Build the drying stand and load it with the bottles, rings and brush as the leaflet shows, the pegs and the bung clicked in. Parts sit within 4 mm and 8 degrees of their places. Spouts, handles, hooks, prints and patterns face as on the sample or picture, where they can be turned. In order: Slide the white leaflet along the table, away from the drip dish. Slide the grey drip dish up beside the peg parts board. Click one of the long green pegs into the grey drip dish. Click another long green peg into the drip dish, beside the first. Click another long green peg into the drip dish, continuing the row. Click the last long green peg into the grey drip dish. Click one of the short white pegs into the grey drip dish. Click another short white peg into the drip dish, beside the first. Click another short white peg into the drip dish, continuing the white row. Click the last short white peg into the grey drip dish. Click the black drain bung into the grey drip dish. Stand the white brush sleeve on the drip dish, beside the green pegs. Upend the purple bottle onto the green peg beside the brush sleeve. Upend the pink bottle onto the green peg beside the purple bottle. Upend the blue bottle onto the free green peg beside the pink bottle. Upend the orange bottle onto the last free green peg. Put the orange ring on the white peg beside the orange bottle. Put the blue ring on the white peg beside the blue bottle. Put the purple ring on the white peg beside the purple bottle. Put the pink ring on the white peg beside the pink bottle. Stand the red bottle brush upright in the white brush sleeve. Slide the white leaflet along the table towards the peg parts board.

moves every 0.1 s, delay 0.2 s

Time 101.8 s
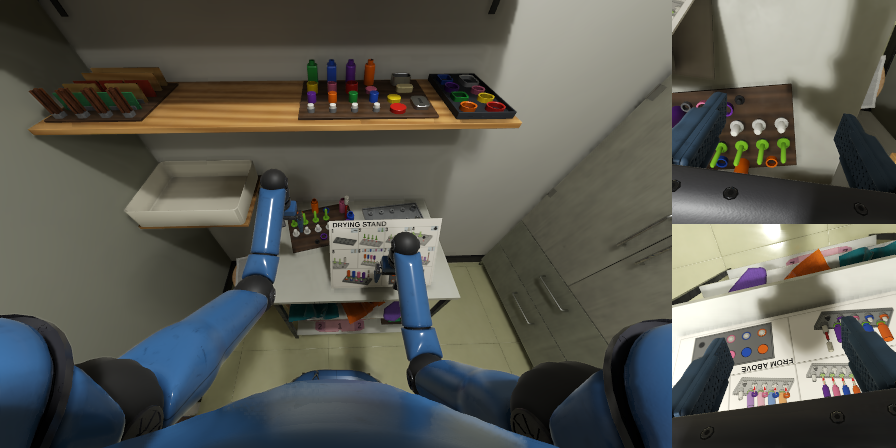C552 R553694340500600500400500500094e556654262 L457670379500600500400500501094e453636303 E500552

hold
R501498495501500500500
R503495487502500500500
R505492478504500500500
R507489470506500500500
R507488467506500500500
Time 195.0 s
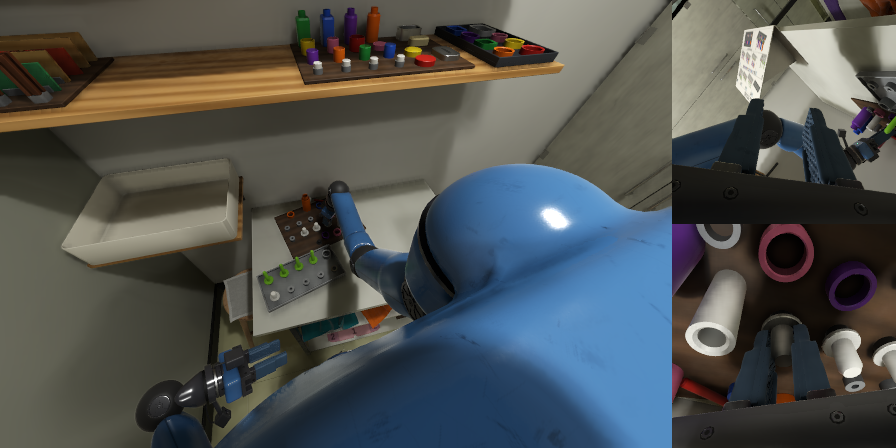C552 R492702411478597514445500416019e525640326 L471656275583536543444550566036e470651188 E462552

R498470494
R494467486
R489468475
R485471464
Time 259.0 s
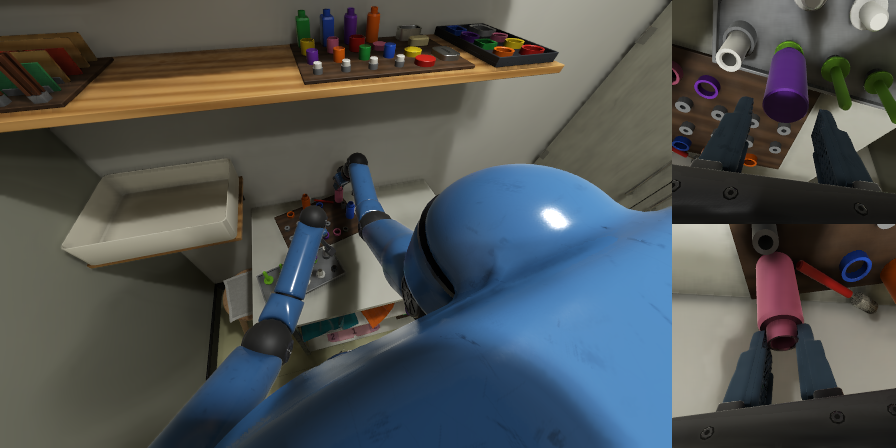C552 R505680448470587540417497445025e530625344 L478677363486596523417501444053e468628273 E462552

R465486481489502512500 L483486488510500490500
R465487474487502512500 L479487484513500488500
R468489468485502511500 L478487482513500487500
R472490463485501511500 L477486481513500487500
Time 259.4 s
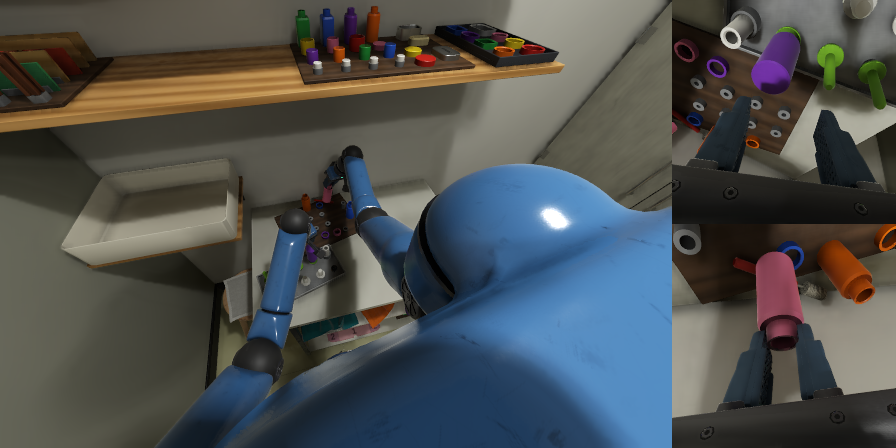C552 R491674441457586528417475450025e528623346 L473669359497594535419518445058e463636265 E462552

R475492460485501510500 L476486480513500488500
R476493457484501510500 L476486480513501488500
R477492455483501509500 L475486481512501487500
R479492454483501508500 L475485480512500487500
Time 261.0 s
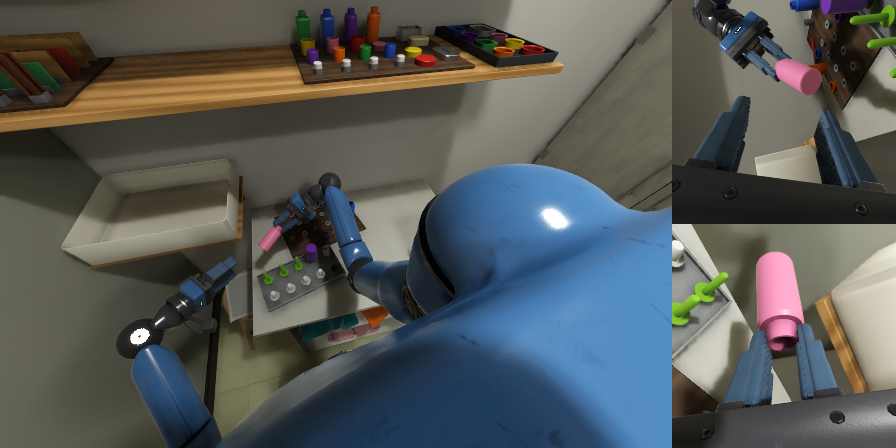C552 R451655366422547459442420517025e523644317 L430643324550523583467594495058e448655216 E462552

R481485466485499506500 L495496497503500498500
R483486471487499505500 L499499499501500499500
R487490478489499504500
R491493485493499503500
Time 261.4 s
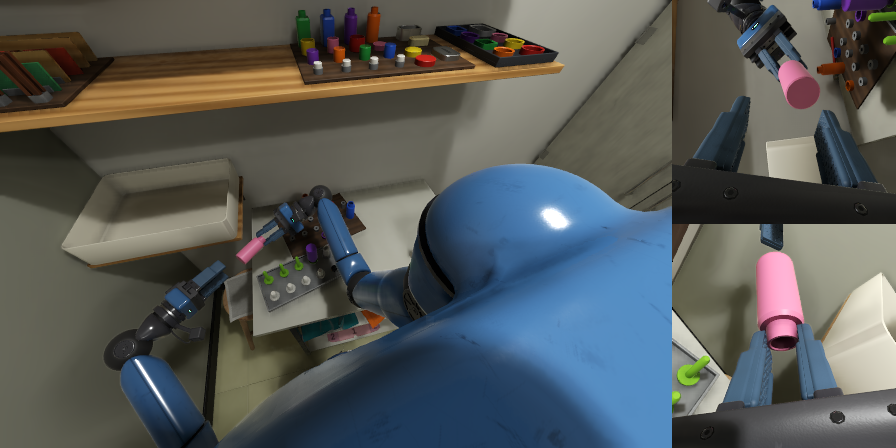C552 R442648349419528448449422536025e523648310 L426640321552513584473596501058e448655215 E462552

R495497493
R499499498499500500500
hold
hold
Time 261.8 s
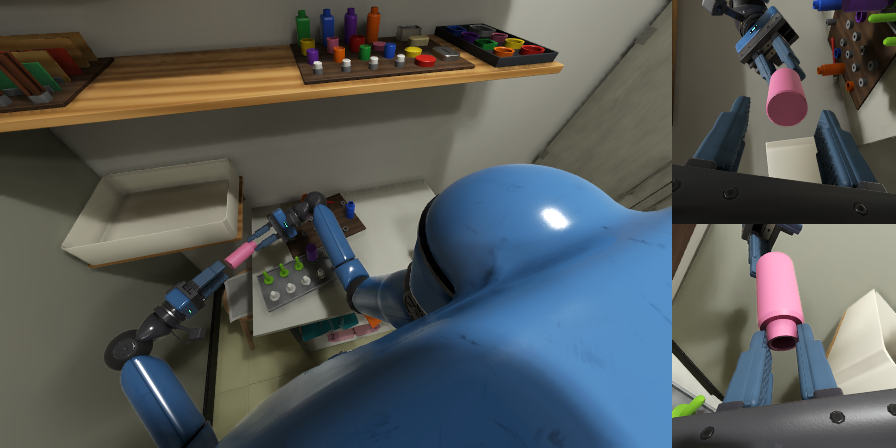C552 R438645344419521445451424543025e522649306 L426641321552513584473596501058e448655215 E462552

R500500500 L503502507
L507503515501501499500
L510503518
L510503517
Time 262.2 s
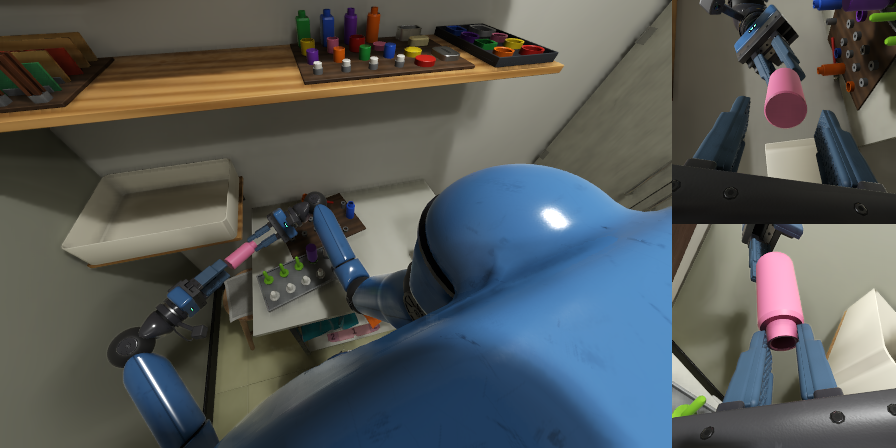C552 R438645344419521445451424543025e522649306 L427641323553513584473596502058e448655216 E462552

L509503514
L507501510
L504500505
hold
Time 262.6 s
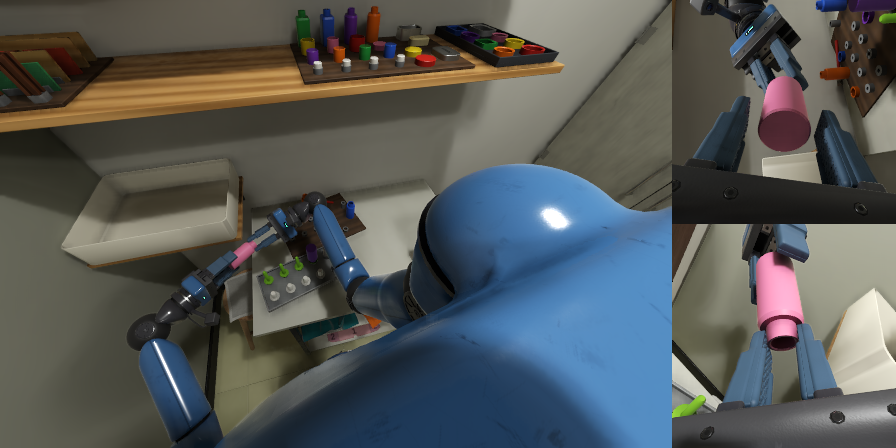C552 R438645344419521445451424543025e522649306 L431642330553512584474597503058e446655218 E462552

hold
L500500500500500500476
hold
L500499500
hold
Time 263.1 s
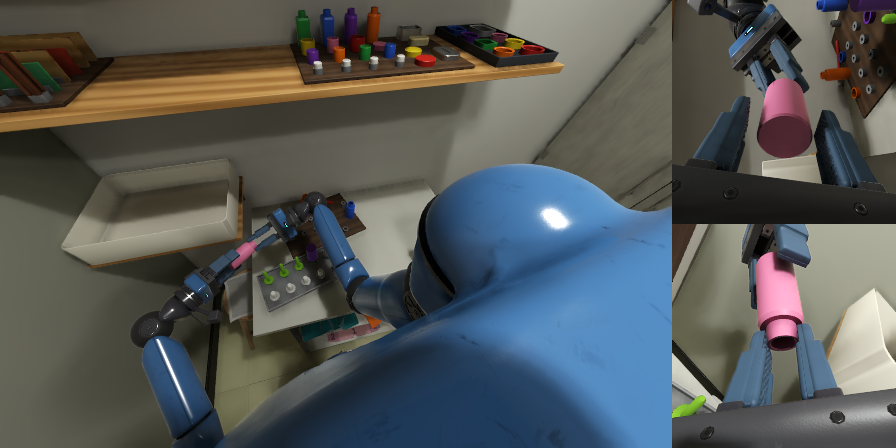C552 R438645344419521445451424543025e522649306 L432643331553512584474597503058e446655219 E462552

hold
hold
L500500499500500500493
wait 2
R500500500500500500514
L500499500
hold
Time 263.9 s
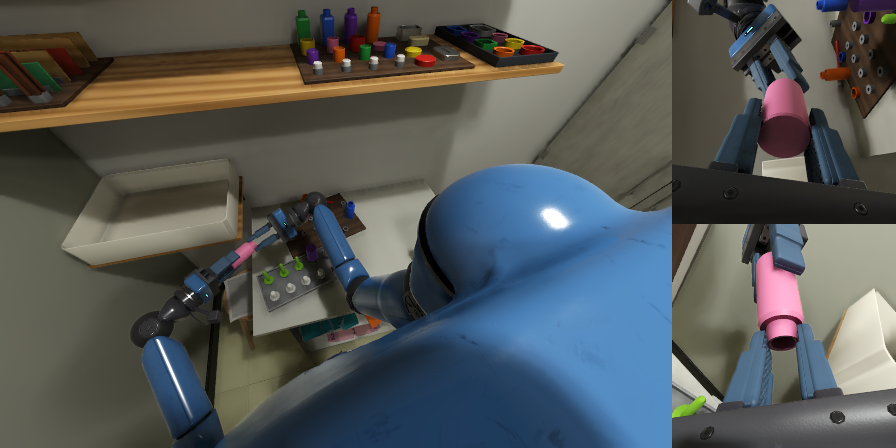C552 R438645344419521445451424543025e522649306 L432643331553512584474597502039e446655219 E462552

hold
R501499501 L499500499
R505501508 L496499493
R510503515501500500500 L493499487499500501500
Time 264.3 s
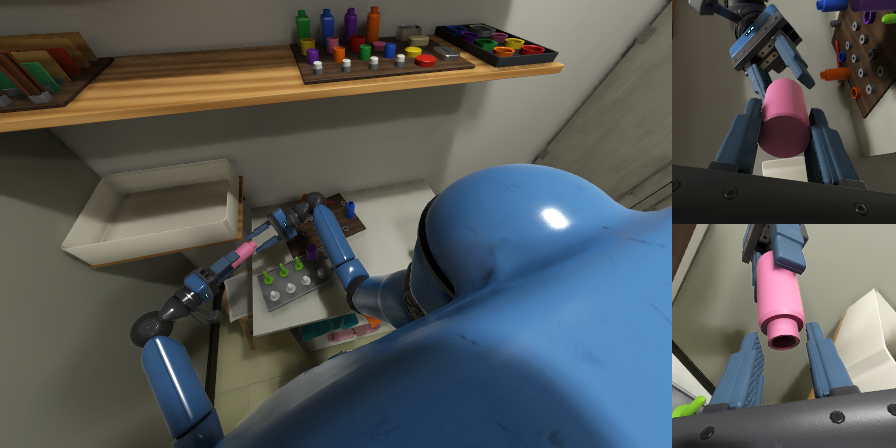C552 R438646344419521445451424543039e522649306 L432642331553512584474597502039e446655219 E462552

R513506518503500498500 L495500489496500503500
R513508518505500496500 L500502495494500505500
R513509517506500496500 L506505503490500507500
R512510516507500496500 L512507508487500508500
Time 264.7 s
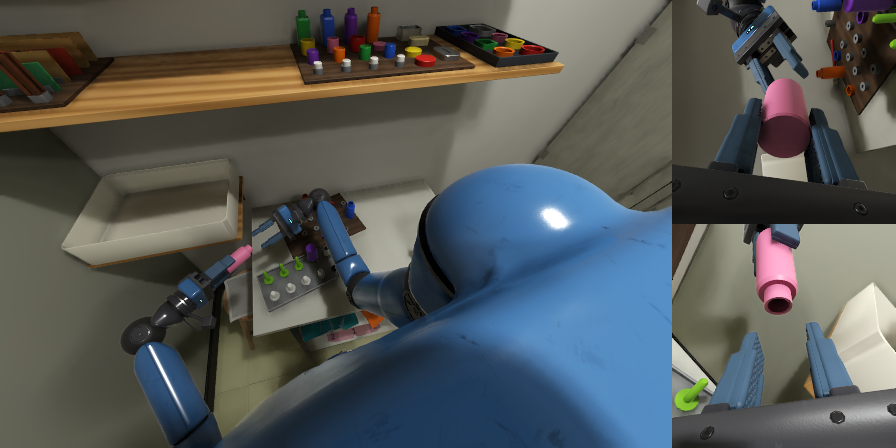C552 R442647349419523446451424541039e523648310 L430642327553516583472596500039e447655218 E462552

R511509516508499495500 L515509512486500509500
R511509515507499495500 L517510514485500510500
R511509514507500495500 L518510514485501510500
R512509515508500495500 L517510514485501510500
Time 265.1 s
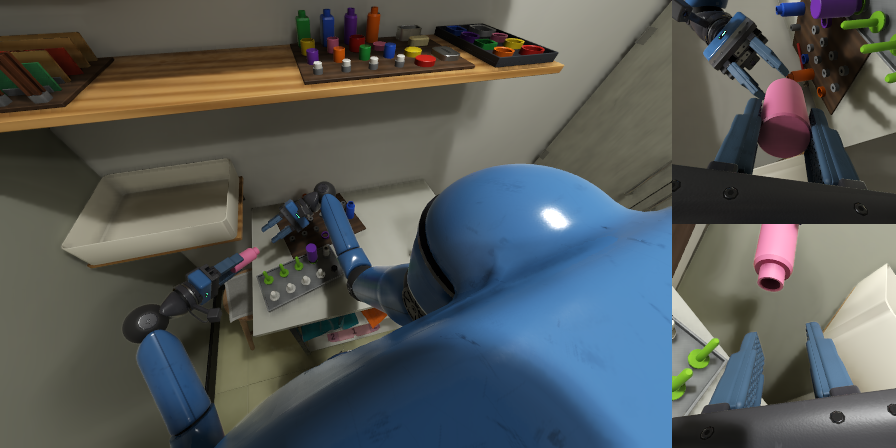C552 R447651357421534448445423533039e523646314 L434646330550537579461590483039e445654222 E462552

R514511518509499494500 L518510514485500510500
R516513522510499493500 L518509514485500510500
R521515528512498492500 L518509514485500510500
R525517534514497491500 L518509515485500510500
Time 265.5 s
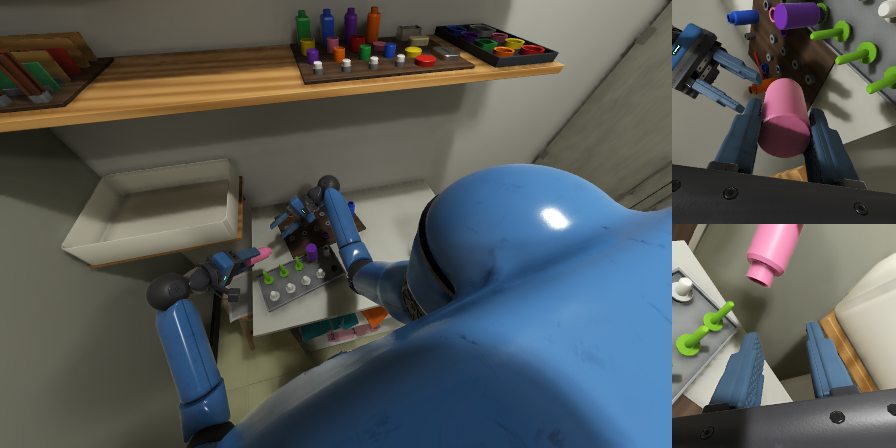C552 R453656364425546453439424523039e523644318 L442650337542561567447577463039e444652232 E462552

R528518537515497490500 L519510515485501510500
R531518538515497489500 L518509514485501510500
R532516537515496488500 L518508513485500510500
R533515536514495488500 L518508513485500510500
